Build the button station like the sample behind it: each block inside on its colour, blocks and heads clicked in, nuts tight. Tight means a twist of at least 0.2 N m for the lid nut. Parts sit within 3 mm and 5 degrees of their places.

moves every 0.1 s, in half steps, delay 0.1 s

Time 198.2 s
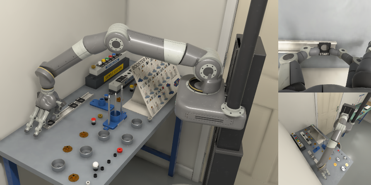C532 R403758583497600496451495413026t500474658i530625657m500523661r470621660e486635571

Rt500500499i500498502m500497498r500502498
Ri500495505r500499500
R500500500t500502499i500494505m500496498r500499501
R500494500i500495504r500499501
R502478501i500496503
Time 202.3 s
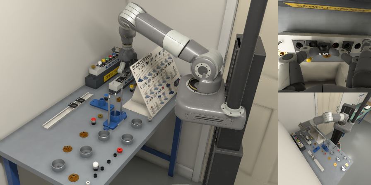C532 R495744696502600504550495587026t500473658i530613667m500522660r470611667e501624608

R500508500
hold
R500502500
hold
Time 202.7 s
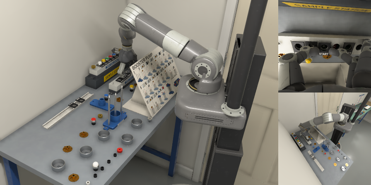C532 R495746696502600504550495587026t500473658i530613667m500522660r470611667e501625609

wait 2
Rt500501499m500498500
Rt500499500m500499500
Rt500498500m500502500
Rt500497500m500503500
Rt500497500i500503498m500506500r500504498
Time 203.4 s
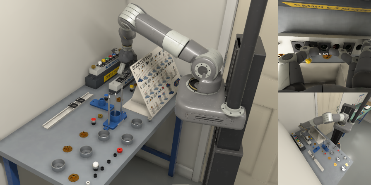C532 R495746696502600504550495587026t500472658i530613667m500522660r470611667e501625609

Ri500507494r500508494
Ri500508493r500510493
Ri500505496r500508493
Ri500508493r500505495
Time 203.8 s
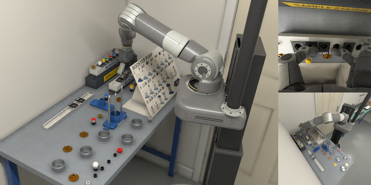C532 R495746696502600504550495587034t500470658i530616664m500528660r470619662e501625609

Rr500502498
R500498500r500503497
R502496501i500505496r500503497
R502488501r500503497
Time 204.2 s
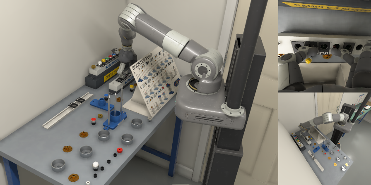C532 R495746696502600504550495587035t500469658i530621661m500528660r470620661e501625609

R500478500r500503497
R497468497500496500500i500501499r500506495
R495464490500490500500e500478481
R490462478500476500500r500505496
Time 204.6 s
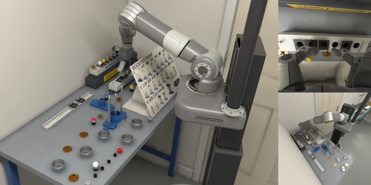C532 R495742696502600504549495587035t500469658i530625657m500528660r470619662e501622608

R480464462500458500500r500503497
R474462448500442500500
R467460437499432502500
R464456432499426502500
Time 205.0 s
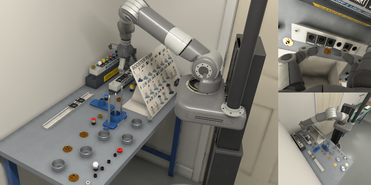C532 R491733688500600505521495598035t500469658i530625657m500528660r470624658e503612601

R462456434499422502500
R459464437499422502500
R458480439497424501500
R458494441497424501500
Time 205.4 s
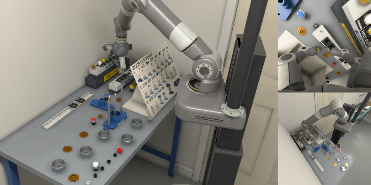C532 R483724674495600504463494593035t500469658i530625657m500528660r470625657e510597594

R454500446497424501500e512486495
R450506447497424501500
R447518448497424501500
R445530454497424501500
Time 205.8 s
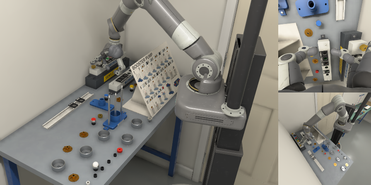C532 R473724661493600499418495557035t500469658i530625657m500528660r470625657e514593593

R442540457496424499500
R438546458496422499500
R435548459497422501500
R434546463497424501500
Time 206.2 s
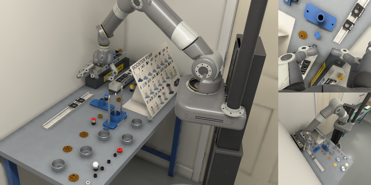C532 R460732651496600493400496500035t500469658i530625657m500528660r470625657e510599597

R433544465498424499500e467556513
R432544469498426499500e464560508
R434542469498430499500
R443536474498440499500
